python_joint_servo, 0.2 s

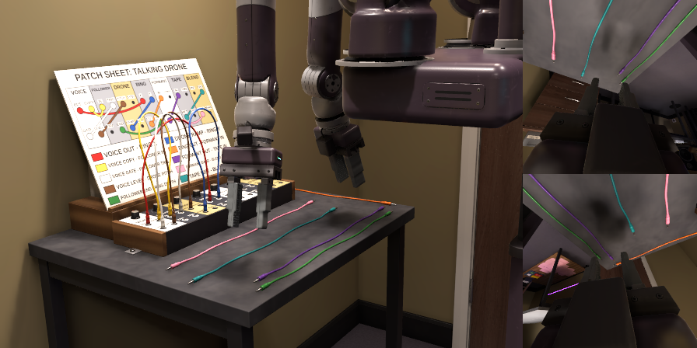R joints -21 27 64 85 -46 23 -3, 302 -162 90, -10 -34 -94, 94 -34 2, 40. L joints -15 29 61 88 -50 21 -7, 307 187 90, -12 32 -94, -95 -30 2, 40. Torso joints 842. Base. Camera -299 953 409, 58 -78 -24, -80 -59 -3
right.servo_j([-0.374, 0.469, 1.125, 1.485, -0.807, 0.401, -0.052])
right.gripper.move(0.040)
left.servo_j([-0.266, 0.507, 1.057, 1.537, -0.875, 0.374, -0.131])
left.gripper.move(0.040)
torso.move(0.842)
base.move(0.000, 0.000, 0.000)

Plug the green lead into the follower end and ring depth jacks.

right.servo_j([-0.428, 0.478, 1.196, 1.448, -0.923, 0.479, 0.006])
left.servo_j([-0.344, 0.493, 1.169, 1.477, -1.018, 0.468, -0.015])
